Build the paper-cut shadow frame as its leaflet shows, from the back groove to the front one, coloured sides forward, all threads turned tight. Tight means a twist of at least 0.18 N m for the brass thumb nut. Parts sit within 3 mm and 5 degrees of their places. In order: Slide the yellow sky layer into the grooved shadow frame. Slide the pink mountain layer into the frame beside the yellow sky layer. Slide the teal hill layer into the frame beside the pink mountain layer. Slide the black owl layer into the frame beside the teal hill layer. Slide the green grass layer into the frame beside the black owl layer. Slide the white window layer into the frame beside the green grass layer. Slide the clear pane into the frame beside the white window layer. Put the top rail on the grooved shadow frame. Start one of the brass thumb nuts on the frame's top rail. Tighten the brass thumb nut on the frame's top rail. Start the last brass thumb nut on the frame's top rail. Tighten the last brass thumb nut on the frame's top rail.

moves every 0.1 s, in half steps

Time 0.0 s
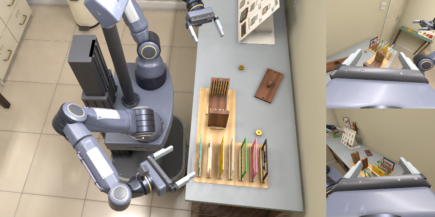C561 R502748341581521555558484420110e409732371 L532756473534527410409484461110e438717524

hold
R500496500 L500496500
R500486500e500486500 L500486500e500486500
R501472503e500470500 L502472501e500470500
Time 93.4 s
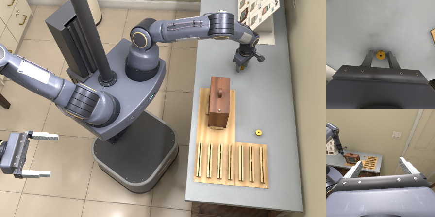C561 R410714333598521501504484401110e349697411 L580841497500600500423500437042e540724462

L499500502500500500460
hold
hold
L499498502500500500472
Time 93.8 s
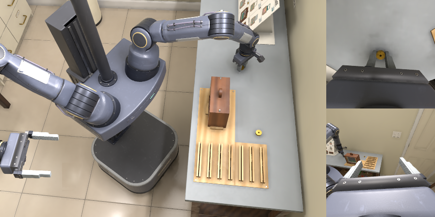C561 R410714333598521501504484401110e349697411 L580841497500600500423500437024e540725462

hold
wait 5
L498470499
L495438497500498500500
L483414486500488500500
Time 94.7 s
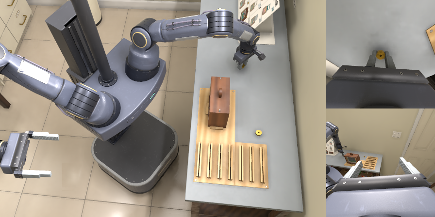C561 R410714333598521501504484401110e349697411 L580837497500600500423500436024e537720461

L470410473500476500500
L461416462500468500500
L454430457500464500500
L451436455500462500500
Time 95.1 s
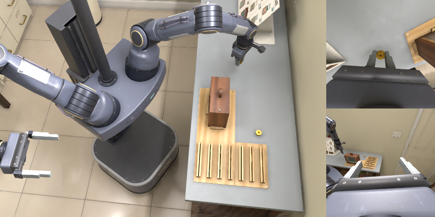C561 R410714333598521501504484401110e349697411 L572818489501600500438500421024e525707454

L452438456502462501500e433464450
L454438454501460503500e428470449
L455440455499462502500e428472454
L455440455500462500500
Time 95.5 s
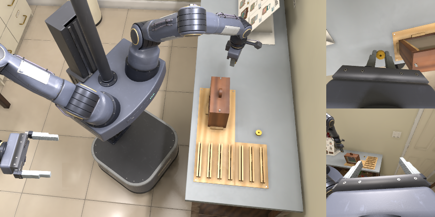C561 R409714333598521501504485401110e349697411 L562805479500600500463500407024e510700445

L452438453500462500500
L454448450500462500500
L458456445499462502500
L463466441499464502500
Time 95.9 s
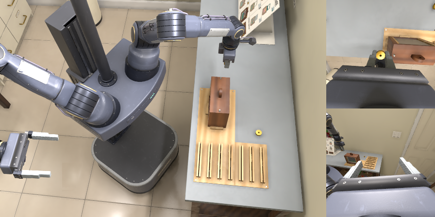C561 R409714333598521501504485401110e349697411 L553793468500600500490500400024e493696436

L466478443500468500500
L474486453500474500500
L482494469499484502500
L492498483499490502500
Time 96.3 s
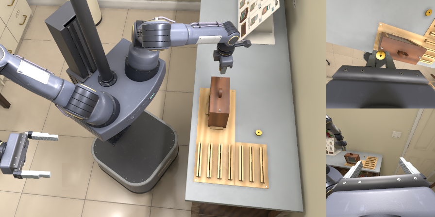C561 R409714333598521501504485401110e349697411 L547790458500600500509500400024e483698429

hold
L501498503500500500500
hold
L501500503
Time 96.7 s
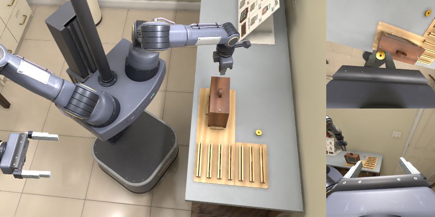C561 R409714333598521501504485401110e349697411 L547790457500600500510500401024e482698429

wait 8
L501498503
hold
L501500503
L501500503
hold
hold
L501518503
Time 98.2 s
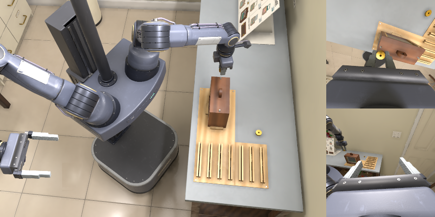C561 R409714333598521501504485401110e349697411 L547790457500600500510500401024e482698429

L501536503
L502542504
L501536503
L501528503
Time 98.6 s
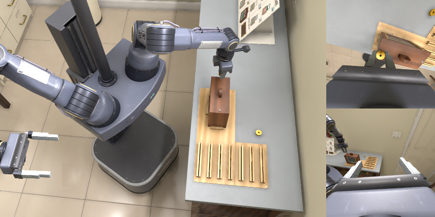C561 R409714333598521501504485401110e349697411 L547798458500600500510500401024e486701428

L499520502
L501512503
hold
hold
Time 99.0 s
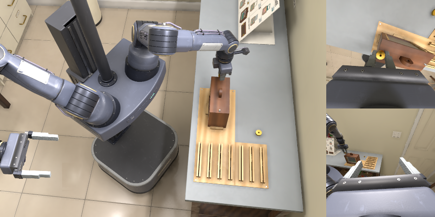C561 R409714333598521501504485401110e349697411 L547801458500600500510500401024e488702427

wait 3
L499502502
hold
L501504503
L501504503
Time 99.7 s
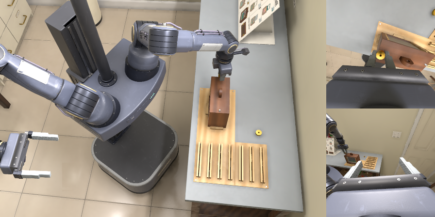C561 R409714333598521501504485401110e349697411 L547801458500600500510500401024e488702427

L501504503
L501506503
L501506503
L501504503
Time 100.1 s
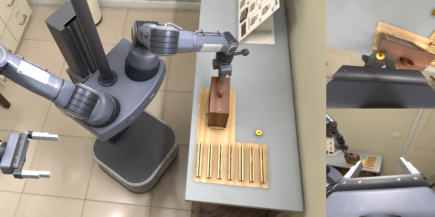C561 R409714333598521501504485401110e349697411 L547803458500600500510500401024e489702427

L499502502
hold
hold
hold
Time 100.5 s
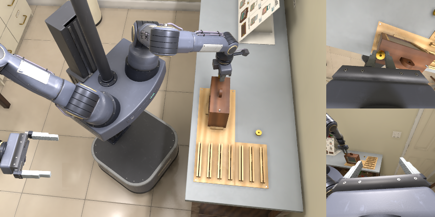C561 R409714333598521501504485401110e349697411 L547803458500600500510500401024e489702427

hold
L499500502500508500500
L499500502500546500500
L499500502500586500500
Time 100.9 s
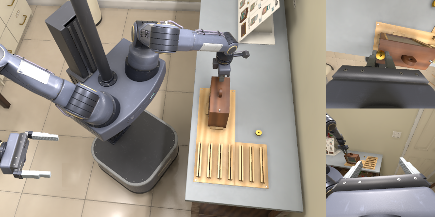C561 R409714333598521501504485401110e349697411 L547803458500600500498500400024e489701428

L499500502500608500500
L499500502500612500500e509464547
L499500502500612500500
L497500501499612502500
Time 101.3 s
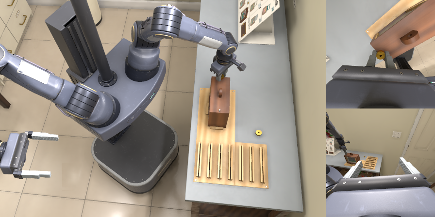C561 R409714333598521501504485401110e349697411 L547803457500600500420500440024e491693439

L497500501499612502500
L497500501499612502500
L497500501499612502500
L499500502499612502500
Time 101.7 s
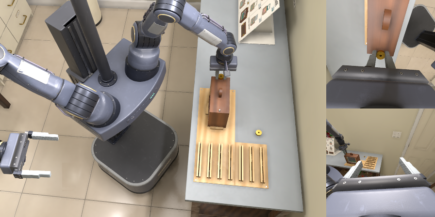C561 R409714333598521501504485401110e349697411 L547803457500600500401500516024e494687451

L499500502499612502500
L499500502499612502500
L499500502500610500500
L499500502500612500500
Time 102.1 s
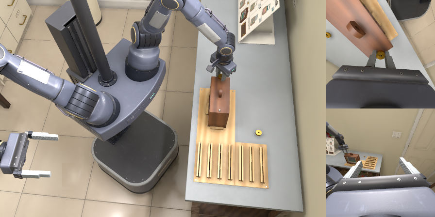C561 R409714333598521501504485401110e349697411 L547803458500600500445500583024e498684463

L498500503499612502500
L498500503500610500500
L498500503500612500500e511498537
L498500503502610501500
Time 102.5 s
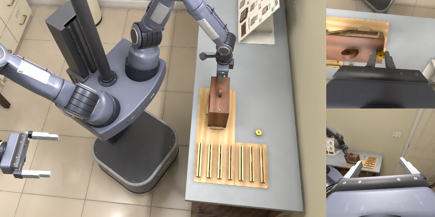C561 R409714333598521501504485401110e349697411 L547803458500600500522500598024e501682472

L501500503502612501500
L501500503500612500500
L501500503500612500500
L501500503500612500500
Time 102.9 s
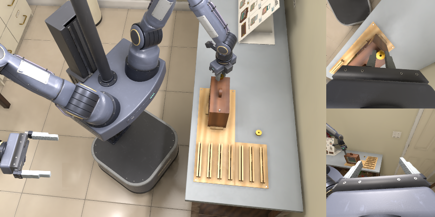C561 R409714333598521501504485401110e349697411 L547803458500600500580500559024e504683480

L501500503500612500500
L501500503500612500500
L501500503500612500500
L502500501500612500500
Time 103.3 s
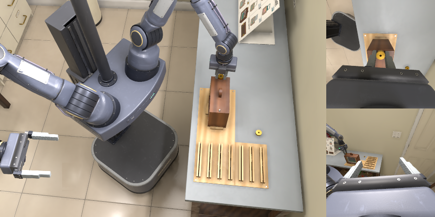C561 R409714333598521501504485401110e349697411 L547803458500600500598500482024e506684486

L502500501500610500500
L502500501500612500500e507504514
L502500501500612500500
L502500501500612500500
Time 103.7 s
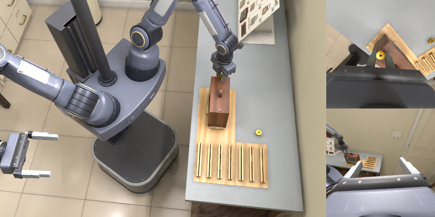C561 R409714333598521501504485401110e349697411 L547803458500600500546500411024e508685490

L502500501500612500500
L502500501500612500500
L500500500500610500500
L500500500500606500510
